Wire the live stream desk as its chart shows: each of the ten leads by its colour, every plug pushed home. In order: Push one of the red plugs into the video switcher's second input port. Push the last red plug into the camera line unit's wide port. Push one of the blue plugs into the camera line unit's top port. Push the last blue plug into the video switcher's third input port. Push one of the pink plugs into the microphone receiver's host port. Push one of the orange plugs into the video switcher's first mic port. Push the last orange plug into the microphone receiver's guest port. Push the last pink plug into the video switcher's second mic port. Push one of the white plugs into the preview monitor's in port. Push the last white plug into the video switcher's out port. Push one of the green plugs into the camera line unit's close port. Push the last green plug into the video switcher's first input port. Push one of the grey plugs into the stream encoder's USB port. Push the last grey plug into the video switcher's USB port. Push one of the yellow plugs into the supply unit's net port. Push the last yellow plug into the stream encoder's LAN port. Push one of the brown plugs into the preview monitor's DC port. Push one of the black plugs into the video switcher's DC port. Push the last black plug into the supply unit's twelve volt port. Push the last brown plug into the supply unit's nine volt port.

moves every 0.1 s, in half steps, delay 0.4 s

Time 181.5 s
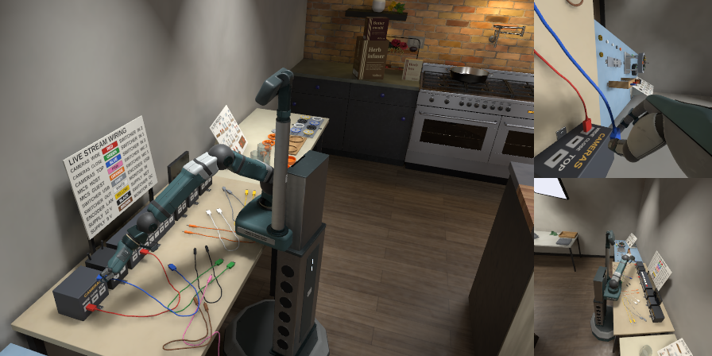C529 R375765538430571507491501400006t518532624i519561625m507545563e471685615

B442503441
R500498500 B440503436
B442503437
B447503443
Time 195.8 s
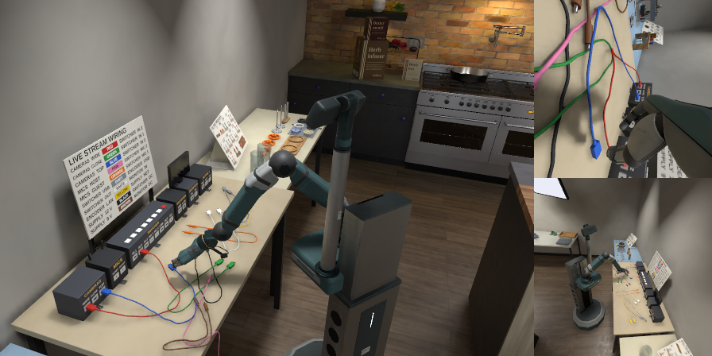C529 R430789587448572546434499425021t515522624i515573626m507544575e528678592

R469534528500506500500
R462548536500506500500
R463554533500506502500
R476542523500504502500
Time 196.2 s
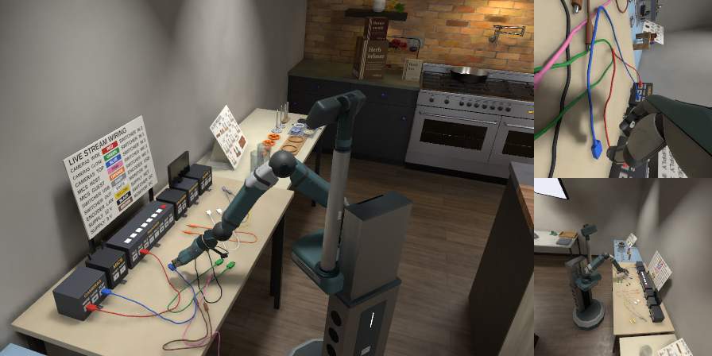C529 R430789588448572546433500425021t515522624i515573626m507544575e528678592

R490526510
R498510502
hold
R500500500
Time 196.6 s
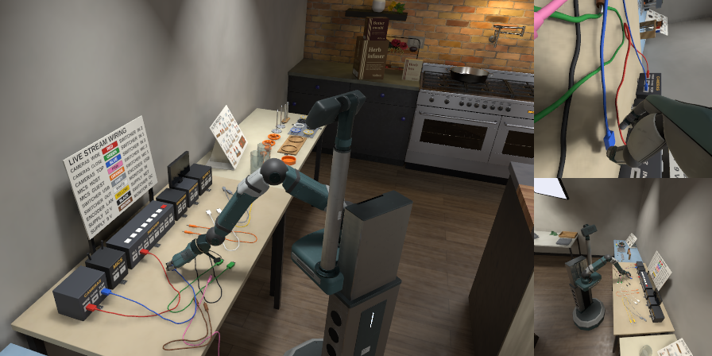C529 R422800595450572548430500428021t515522624i515573626m507544575e521688595

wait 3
Rt500505500i500494500
hold
Ri500494500
Rt500504500i500494500
Rt500504500i500494500
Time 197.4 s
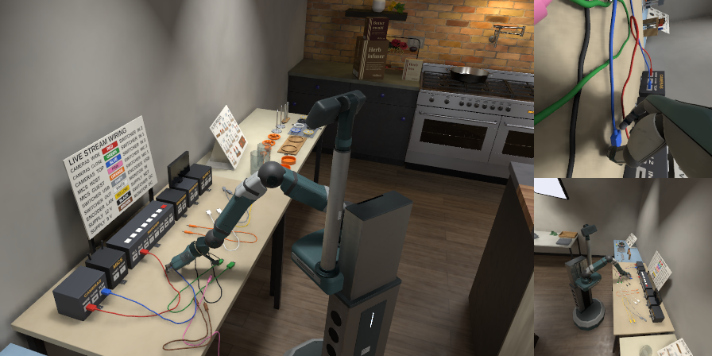C529 R422802596450572549430500429021t515522624i515573626m507544575e519691595

Ri500494500
Rt500504500i501494500
Rt500504499i501494498m500500499
Rt501514496i502485495m500500497
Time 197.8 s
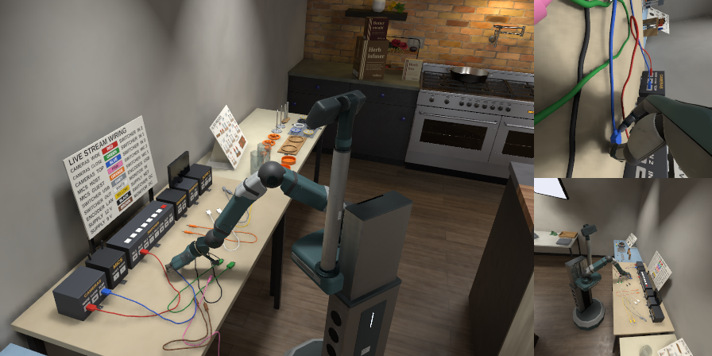C529 R422802596450572549430500429013t515527624i515566626m507544575e519691595

Rt502524491i504477489
Rt503527490i505475489m500500497
Rt503527490i505474489m500500497
Rm500500497
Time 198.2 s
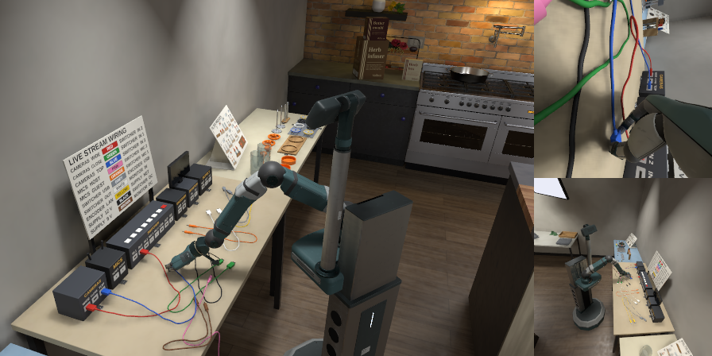C529 R422802596450572549430500429009t515529625i516561626m507544575e519691595

Rm500500497
Rm500500497
hold
R500492500m500500497
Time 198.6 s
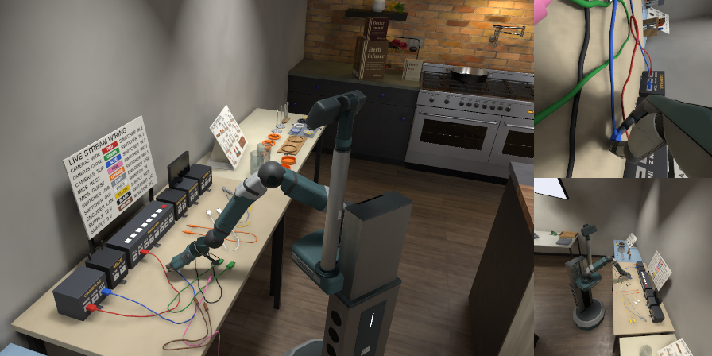C529 R422802596450572549430500429006t515530624i516560625m507544570e519691595

R500480500
R504460499m500500497
R507440497
R516422489500498500500
R533408480500496500500m500501498
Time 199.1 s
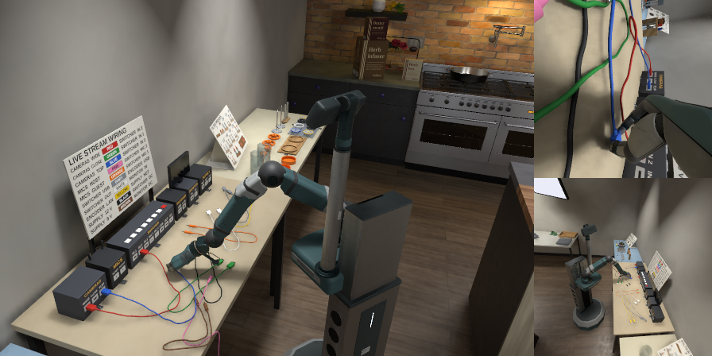C529 R422801596450572549430500429007t515530624i516560625m507544566e519691595

R551402470502494500500
R568406461502490500500
R580416450502488500500
R589430445500488500500
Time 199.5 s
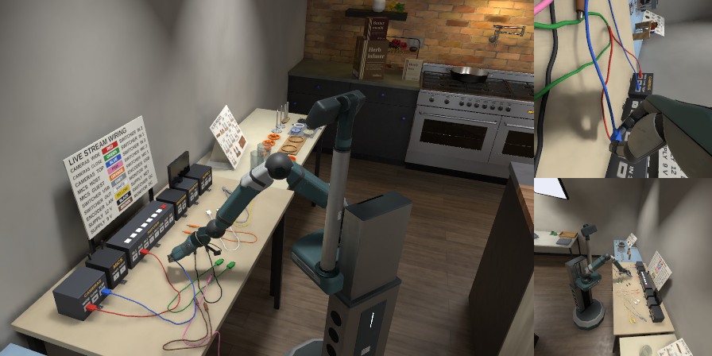C529 R424787594449572548431499428007t515530624i516560625m507544564e525682595

R595450442500486500500
R599474441502484498500
R586498449502486498500
R564516462500488500500
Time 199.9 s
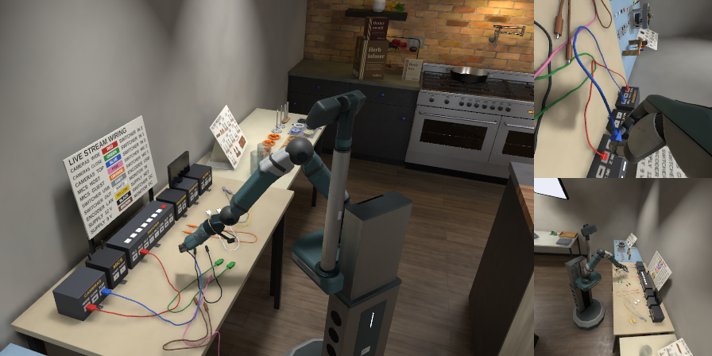C529 R439768584445571545437500423007t515530624i516560625m507545563e542666593

R538520475500492500500
R516512487
hold
hold
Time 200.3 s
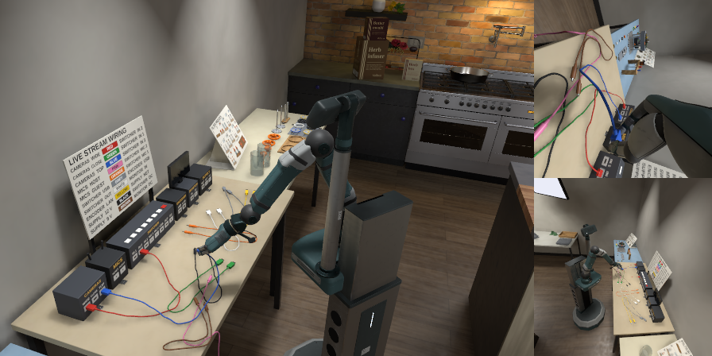C529 R458763573441570539445500416007t515530624i516560625m507545563e558657591

hold
hold
hold
R500500500
hold
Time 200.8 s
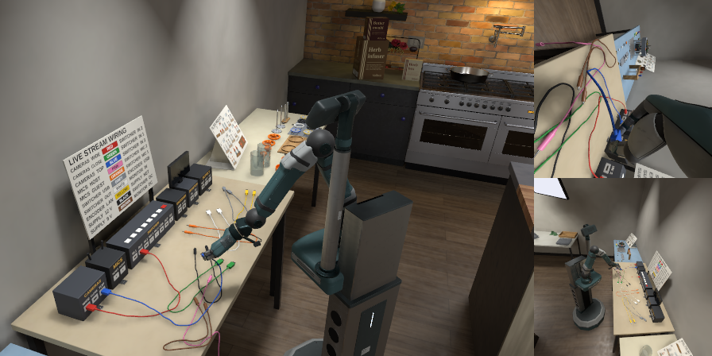C529 R462765570440570538447500415007t515530624i516560625m507545563e559657591

hold
B502500501
R500500500 B509500503
B518500507
B528500511
B536500514
B544501517
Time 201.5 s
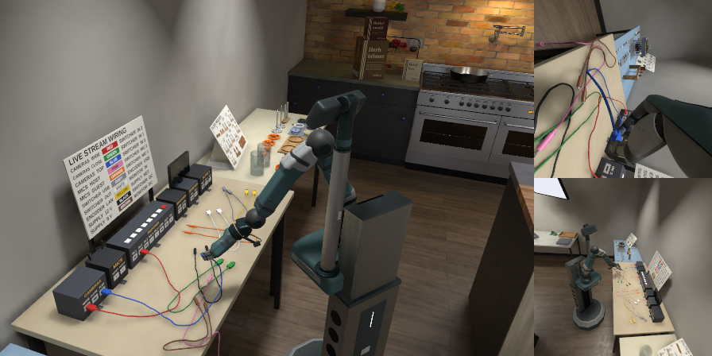C529 R461765570440570538447500415007t515530624i516560625m507545563e559657591

B551501520
B558501521
R500500500 B563501522
B566501524
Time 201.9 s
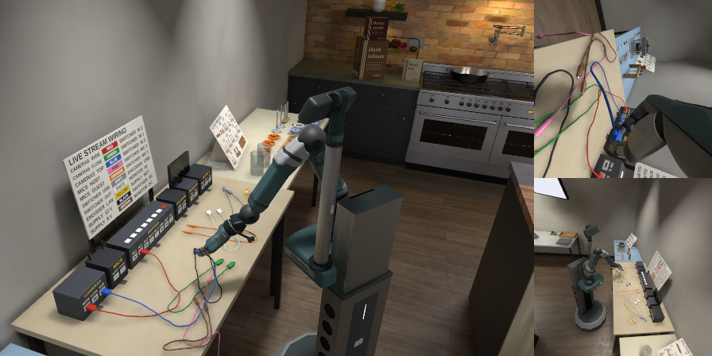C529 R455766577439570536450500413007t515530624i516560625m507545563e553657599

B568502525
B570502526
R498500500 B568502524
B567502523
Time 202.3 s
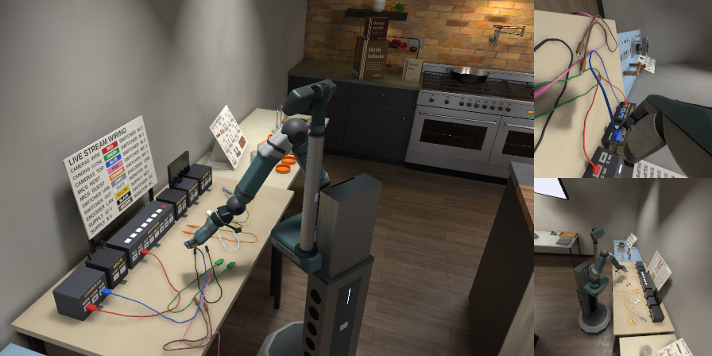C529 R441766589436570531456500410007t515530624i516560625m507545563e539657616

B564501523
B560501521
B553501520
B547501517
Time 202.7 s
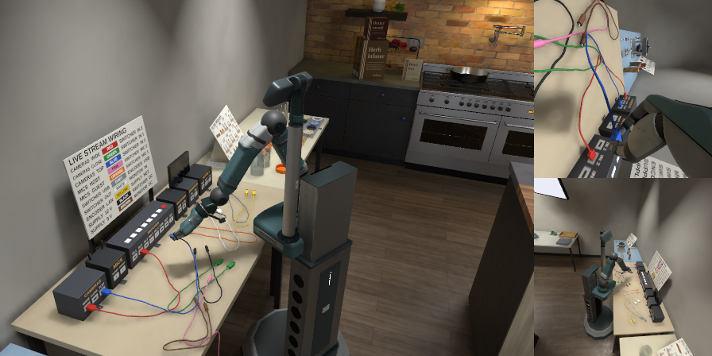C529 R425766601434571526463500407007t515530624i516560625m507545563e520657636

R502500500 B539501514
B530501511
B521500507
Rt504527490 B512500503
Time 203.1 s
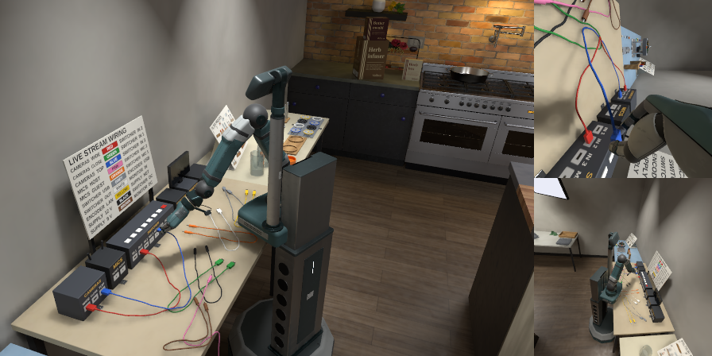C529 R410766610433571522469500405007t515530624i516560625m507545563e502657652

hold
hold
hold
hold
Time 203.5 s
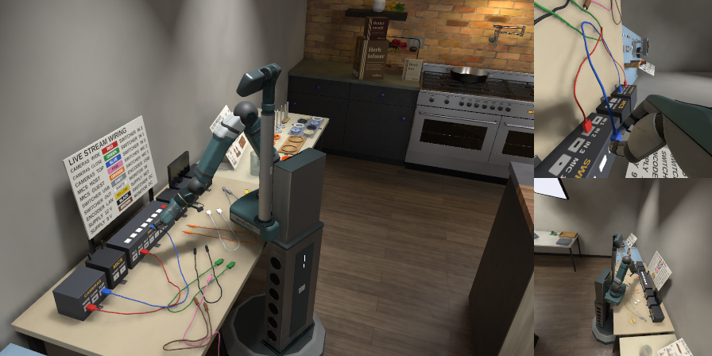C529 R403766615432571520472500404007t515530624i516560625m507545563e492657660

hold
hold
R504522499
R506546501502498500500
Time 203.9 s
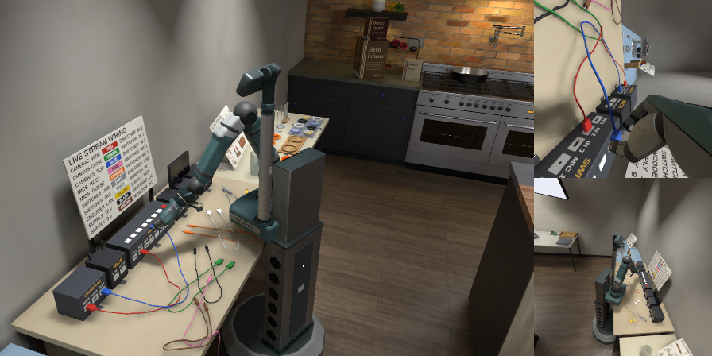C529 R403766615432570520472500404007t516530624i516560625m507545563e491657661

R504576501502498502500
R504592501502498502500
R496590503
R489574504
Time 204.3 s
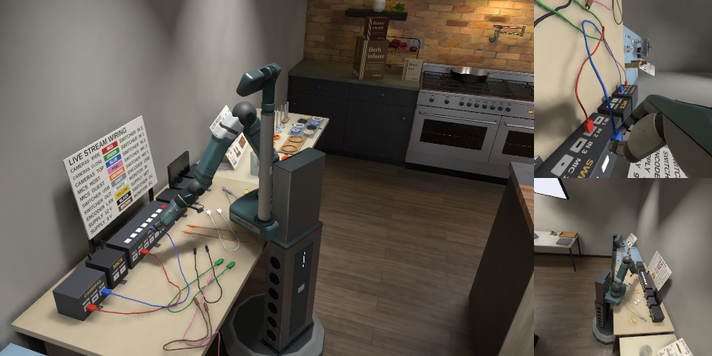C529 R403769615432571520472500404007t516530624i516560625m507545563e490657660

R489552504500502502500
R493532503
R496514503
R498504500
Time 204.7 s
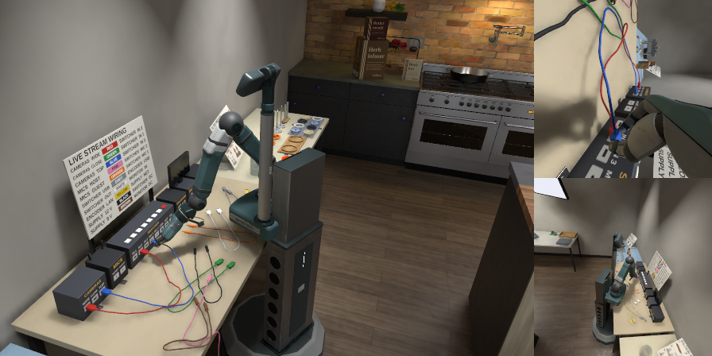C529 R403787615431570521473502404007t516530624i516560625m507545563e478666653

hold
hold
R494494501499502496500
R486492503499504494500
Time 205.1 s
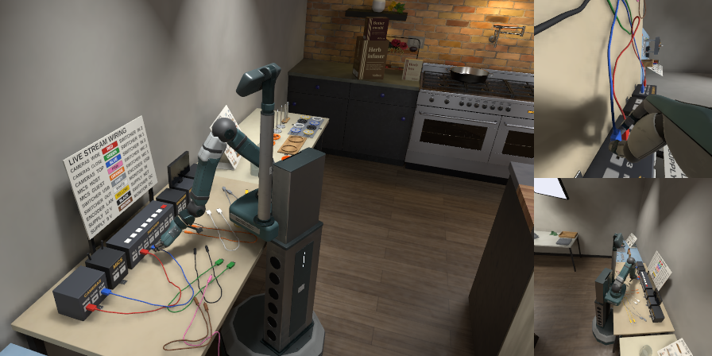C529 R401793616431569521472502404007t516530624i516560625m507545563e471671650

R485494505499504496500
R487498505
R486500503500502500500
R487500505
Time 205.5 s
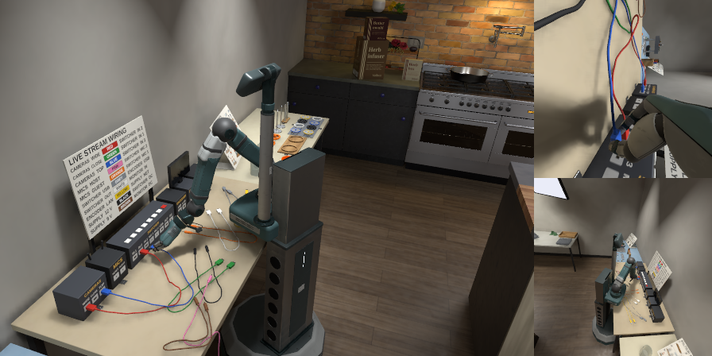C529 R400792616432570522471502404007t516530624i516560625m507545563e471671650

R489498506506498497500
R491498506513496495500
R491498506513494493500
hold
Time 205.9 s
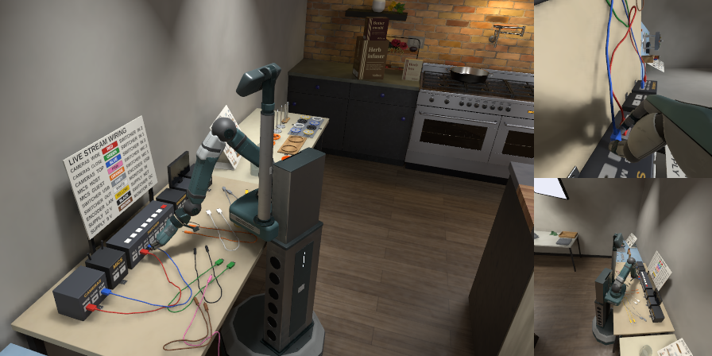C529 R397792617433571523469502405007t516530624i516560625m507545563e471671650

R493500505496502503500
R491500506487508508500t501526489
R491502506481512510500
R493502505481510510500
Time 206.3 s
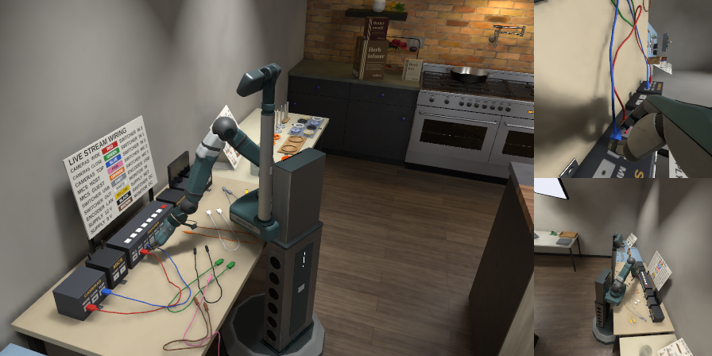C529 R396792618435571526473511404007t517531624i516560626m507545563e471671651

R491502506493504503500
R489500508506498499500
R487500508508498499500
R483500509t500525491i505473488
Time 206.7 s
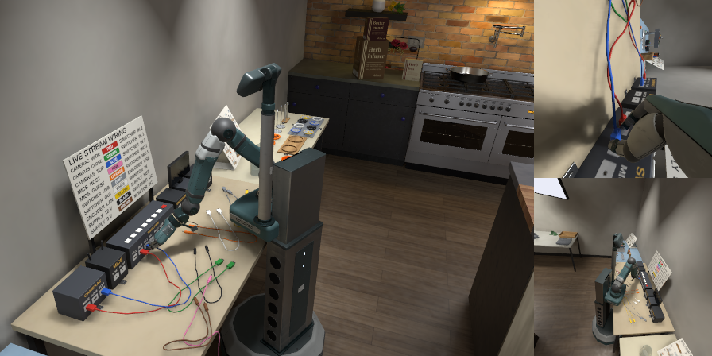C529 R395792618433571523467500406006t517531624i515561626m507545563e470672651

R482502512
R482502512500502500500
R487500507500502500500
hold
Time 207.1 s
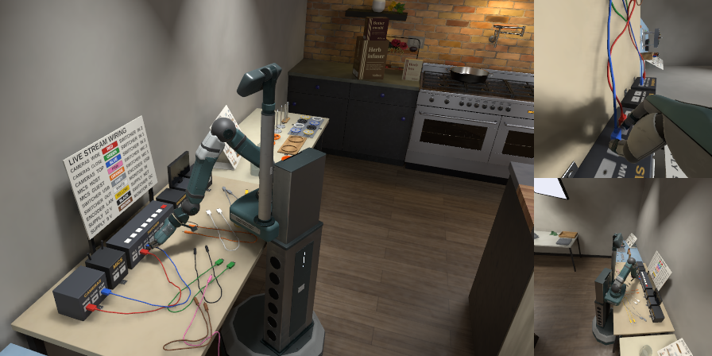C529 R395792618433571524468502405006t517532623i515561626m507545563e470672651

Rt501525490
hold
R489500506t500519494i503479492
R496502503500500502500t500507498i501492498
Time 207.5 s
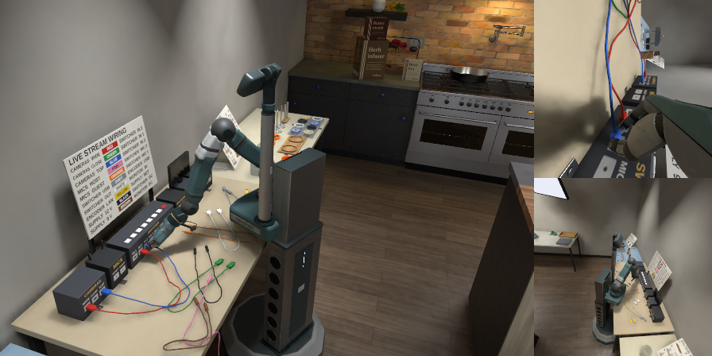C529 R394792619434571525467502406006t518532624i517561626m507545563e469672652

R502504500500498502500t499499500i499501500
R502504500t499497500i499503500
Rt500495500i499504500
Rt499493500i499507499m500499505
R502498500t499495500m500499506
R508488499t498498500m499500507
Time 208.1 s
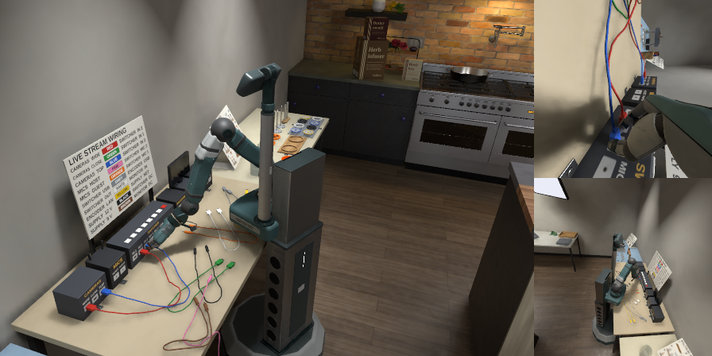C529 R394792619433570524468502405008t518531624i517562626m507545563e469672651

R511476496500498500500i499505500m499500506
R519458494i499501500m499500505
R527442493500496500500i499499500m500500502
R537430491500494500500i500498500m500500502
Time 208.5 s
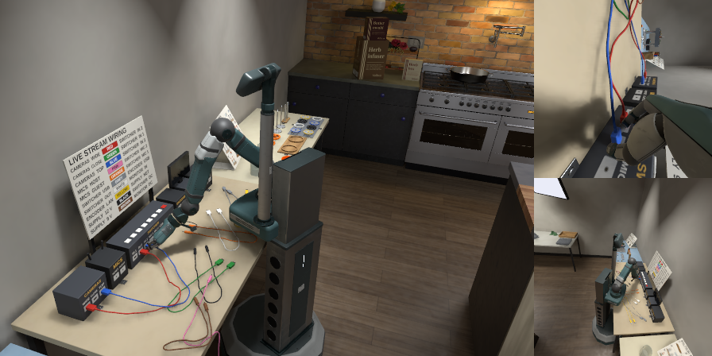C529 R394792619433570524468502405016t517524624i516566625m507544566e469672651

R544424488500494500500m500500502
R543434488500494498500
R533450490500494498500
R517474493
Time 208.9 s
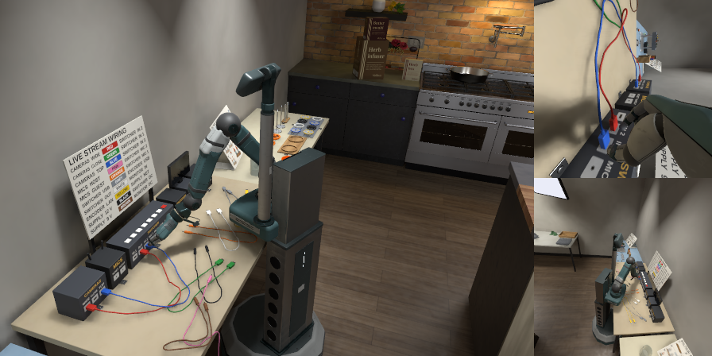C529 R398784617432570523470502405018t516524624i515571625m506544572e477666654

R506492497500498500500
hold
hold
Rt500499501i500501501
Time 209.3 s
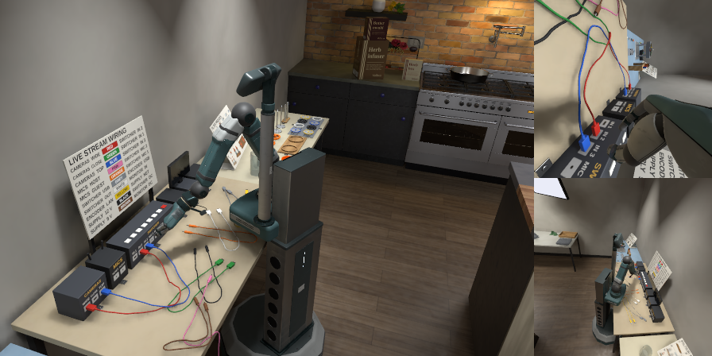C529 R407770615432570519474502403017t516524624i515570625m506544574e491657660

Rt499492502i499510502
Rt499479502i499521502
Rt500471499i500531498
Rt501474498
Rt501481496i501516496
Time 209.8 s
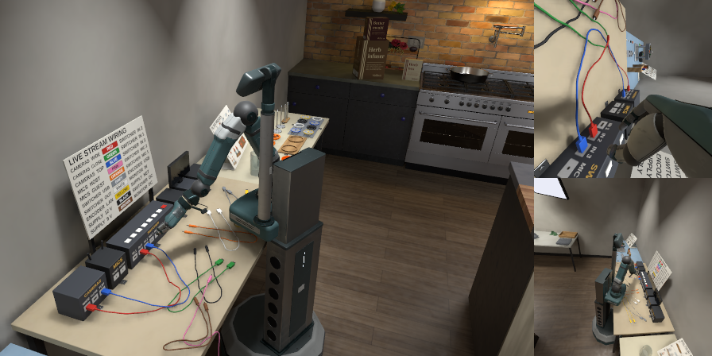C529 R408769614432570519475502403018t515524625i515571626m506544574e492657660

Rt500490498
hold
hold
hold
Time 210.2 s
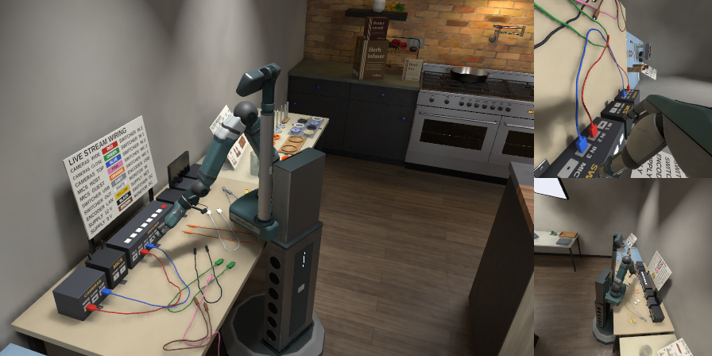C529 R408769614432570519475502403063t515495625i515601625m506544574e492657660

R509500494513492493500t500511501i500484501
R518502486526484485500i500482497
R529504478540472476500t500513500i500484495
R540506472553460468500t500510496i501486483
R545506469559452465500t500512490i501488486
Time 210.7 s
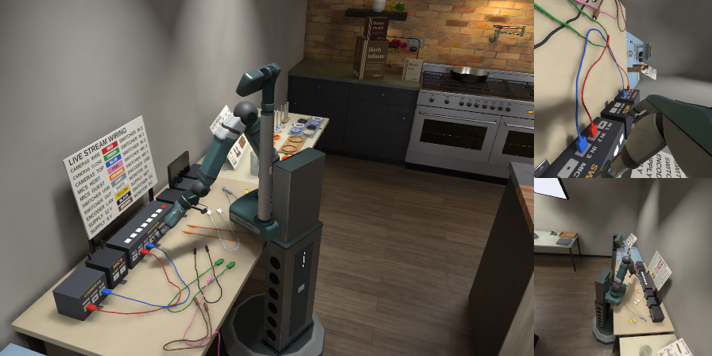C529 R408769614432570519475502403072t515488623i515606623m506544574e492657660

R547508469558448461500t501513484i501489490
R547508469555446459500t501510486i501490497
R547508467553444458500t501511491i501494500
R547508467549444456500t501511496i501495500
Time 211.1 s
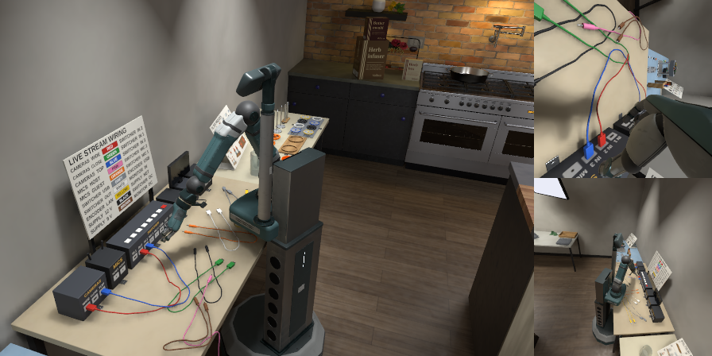C529 R414770611439574527498532405046t515502624i516584618m506544574e494656659

R543508470545446455500i500499500
R534508477534456463500t499501499i500494498m500500499
R523506483523470473500t500498500i500498500m500499500
R513502493512484486500t500501500i500499500m500500501
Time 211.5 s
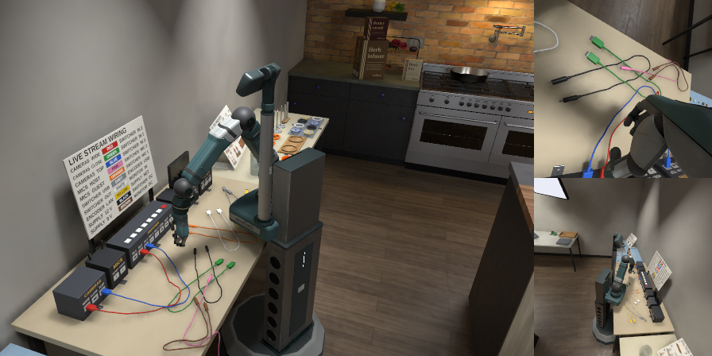C529 R424772605449578535546559434025t517517608i517570608m506544574e489661650

R504502499t501503500m500500501
Rt500502499i500498499
Rt500506498i501493497m500500497
Rt500501500i500501500m500500499
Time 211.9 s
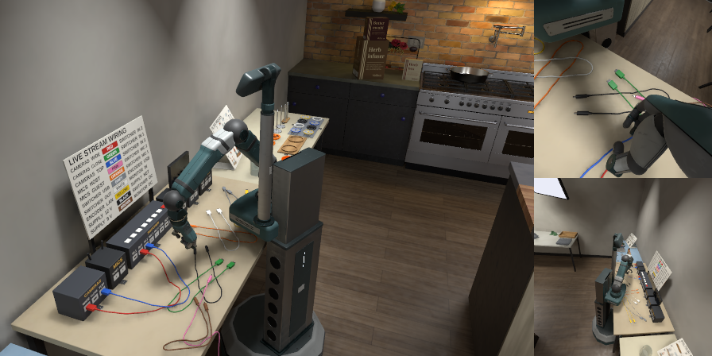C529 R432773599458581540578555469017t516523606i517566607m506544574e483669639

Rm500500501
Ri499504502m500500502
R498500502
hold
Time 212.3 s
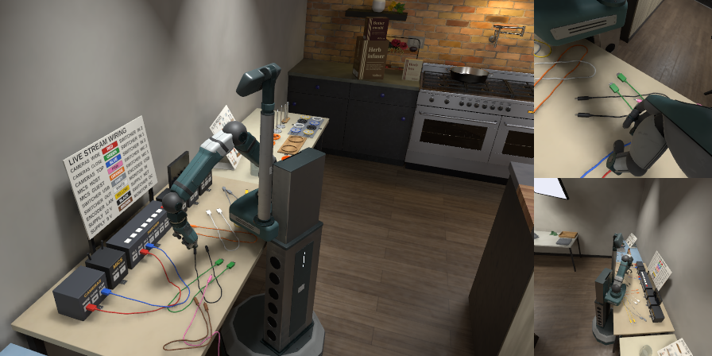C529 R432773599459582540579554472014t517526606i518565607m506543574e482670638

hold
hold
B498500496
B491500486
